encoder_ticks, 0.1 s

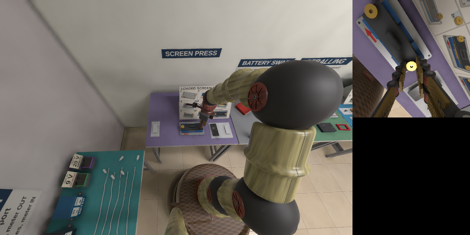R joints 3 -5 35 114 0 36 121, 436 -21 764, -1 0 -100, 83 -56 -1, 21. Torso joints 30. Camera 44 186 1507, 53 -4 -85, -8 -100 0
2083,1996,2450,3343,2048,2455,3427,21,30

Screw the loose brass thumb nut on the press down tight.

2082,1994,2450,3344,2049,2453,3478,13,30
